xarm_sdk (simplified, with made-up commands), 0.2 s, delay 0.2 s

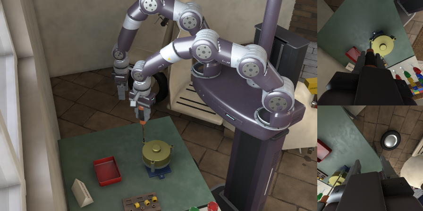R 341 -431 202, 0 0 -100, -66 -75 0, 60. L 383 -194 250, -1 -1 -100, -45 89 -1, 30. Base. Camera 979 790 1246, -44 -64 -63, -83 56 0
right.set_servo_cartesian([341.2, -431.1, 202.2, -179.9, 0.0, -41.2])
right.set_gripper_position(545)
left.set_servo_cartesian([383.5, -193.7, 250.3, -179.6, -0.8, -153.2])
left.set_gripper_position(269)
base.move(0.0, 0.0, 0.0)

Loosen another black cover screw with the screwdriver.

left.set_servo_cartesian([382.9, -192.7, 243.3, -179.7, -0.9, -148.7])
left.set_gripper_position(184)
base.move(-0.2, 0.0, 0.0)
